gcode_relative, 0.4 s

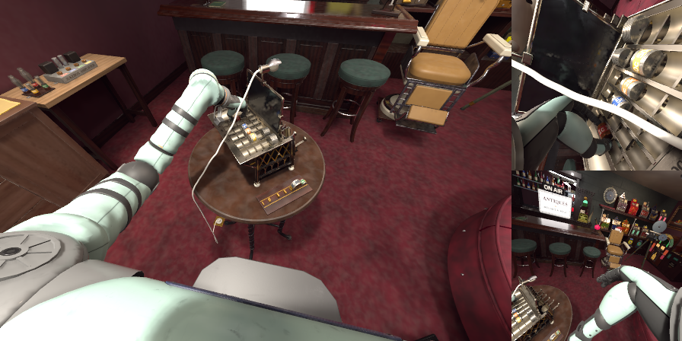R 306 -150 667, 27 40 -87, 82 -57 0, 81, tips 13 -10 103, 18 89 104, 3 90 105. L 602 187 185, 30 18 -94, -67 74 -7, 15, tips 12 -20 104, 13 -57 105, 5 -38 53. Base. Head 11 52. Camera 70 14 588, 60 12 -79, 19 -98 0

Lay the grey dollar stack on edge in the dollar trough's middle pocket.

T1 G91 G1 X0.1 Y-0.3 Z0.0
T2 G91 G1 X-23.4 Y22.5 Z45.0 A-0.3 B0.2 C0.3 S16.0
T2 M100 (index) 0.0 -1.0 0.0
T2 M100 (middle) 0.0 0.5 5.3
